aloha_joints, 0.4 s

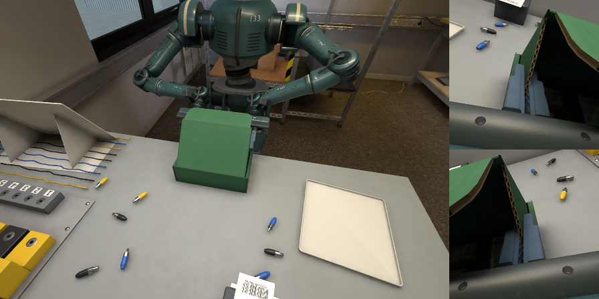R joints 43 36 -76 117 -24 -79 86, 521 -117 117, 96 -3 -26, -4 -100 -3, 2. L joints 84 29 -123 116 -8 -86 121, 526 105 119, 97 -1 -25, 0 -100 3, 2. Torso joints 447. Base. Camera 1048 123 581, -72 -14 -68, -19 98 0
[1.471, 0.513, -2.144, 2.032, -0.136, -1.506, 2.109, 0.02, 0.749, 0.634, -1.335, 2.047, -0.422, -1.371, 1.503, 0.02, 0.447, 0.000, 0.000, 0.000]

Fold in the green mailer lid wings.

[1.470, 0.522, -2.145, 2.036, -0.129, -1.493, 2.115, 0.00, 0.747, 0.637, -1.333, 2.045, -0.422, -1.366, 1.504, 0.25, 0.447, 0.000, 0.000, 0.000]
